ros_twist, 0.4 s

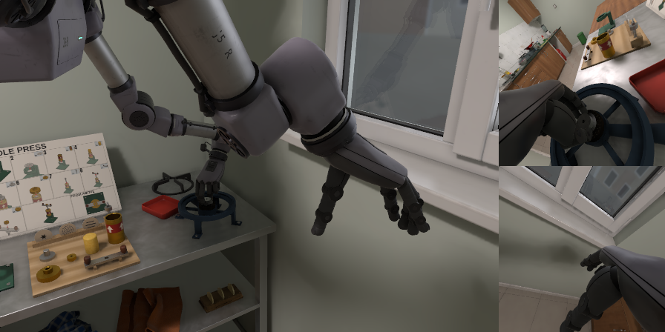R 487 -386 412, 0 0 -100, 100 0 0, 96, tips 15 -12 123, 26 105 124, 5 106 125, -16 106 122, -40 102 103. L 342 382 87, 0 1 -100, 62 78 0, 25, tips 14 -27 124, 22 -67 125, 5 -69 125, -11 -40 64, -27 -38 58. Base. Camera 253 -793 674, 19 91 -37, 98 -21 -1

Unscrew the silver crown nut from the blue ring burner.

right_twist: {linear: {x: 0.000, y: 0.000, z: 0.000}, angular: {x: 0.00, y: 0.00, z: 0.00}}
right_gripper: {position: 0.096}
right_thumb: {thumb_x: 0.000, thumb_y: 0.000, thumb_z: 0.000}
right_index: {index_x: 0.000, index_y: 0.000, index_z: 0.000}
right_middle: {middle_x: 0.000, middle_y: 0.000, middle_z: 0.000}
right_ring: {ring_x: 0.000, ring_y: 0.000, ring_z: 0.000}
right_little: {little_x: 0.000, little_y: 0.000, little_z: 0.000}
left_twist: {linear: {x: -0.001, y: -0.001, z: -0.002}, angular: {x: 0.01, y: -0.01, z: 2.18}}
left_gripper: {position: 0.010}
left_thumb: {thumb_x: 0.000, thumb_y: -0.011, thumb_z: -0.002}
left_index: {index_x: -0.002, index_y: 0.010, index_z: -0.002}
left_middle: {middle_x: 0.000, middle_y: 0.008, middle_z: -0.002}
left_ring: {ring_x: 0.000, ring_y: 0.000, ring_z: -0.006}
left_little: {little_x: 0.000, little_y: 0.000, little_z: -0.007}
cmd_vel: {linear: {x: 0.000, y: 0.000}, angular: {z: 0.000}}
